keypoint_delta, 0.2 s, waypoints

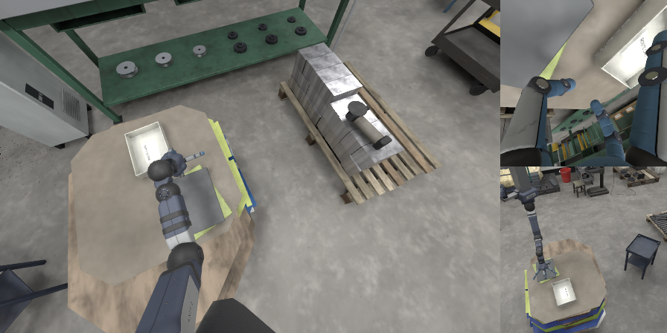R -326 700 296, -20 85 49, -32 -53 79, 39, tips 0 -28 146, 113 0 131, 0 28 146, -114 0 129. Base. Camera 1285, 0 93 36, 100 0 0

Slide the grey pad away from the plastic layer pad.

R486543521516508460516536455t500504500i503500497m500496500r500500500 B500500500
